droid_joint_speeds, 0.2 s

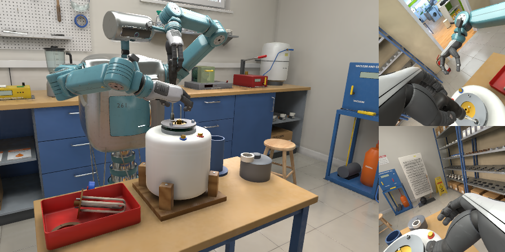R joints 99 15 -71 43 133 -75 -1, 596 -6 1090, -58 58 -57, 71 71 0, 45, tips 15 17 124, 21 77 126, 4 77 125. L joints 148 32 -93 111 102 -83 73, 428 68 1198, -2 -3 -100, -99 15 2, 32, tips 16 -23 125, 21 -71 125, 4 -70 125. Torso joints 245. Base. Camera 1330 -409 1243, -82 51 -26, 52 85 3

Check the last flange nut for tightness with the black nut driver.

[0.00, 0.01, 0.00, 0.01, 0.00, 0.00, 0.00, 0.52, 0.000, 0.000, 0.000, 0.000, 0.000, 0.000, 0.000, 0.000, 0.000, 0.02, -0.07, -0.01, -0.02, -0.04, -0.06, 0.07, 0.77, 0.000, -0.005, 0.000, 0.000, 0.000, 0.000, -0.004, 0.007, 0.000, 0.000, 0.000, 0.000, 0.00]
